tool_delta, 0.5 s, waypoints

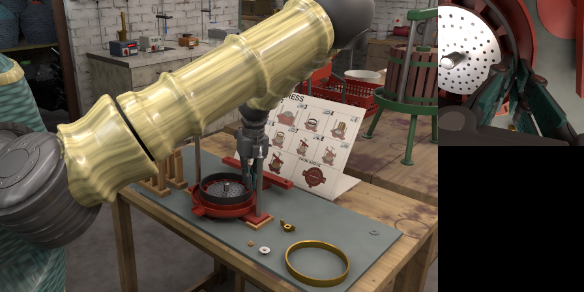R 91 566 1073, -3 100 0, 96 3 26, 7. Base. Camera 652, 0 39 92, 100 0 0

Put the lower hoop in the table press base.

R500500502499500500517 B500500500
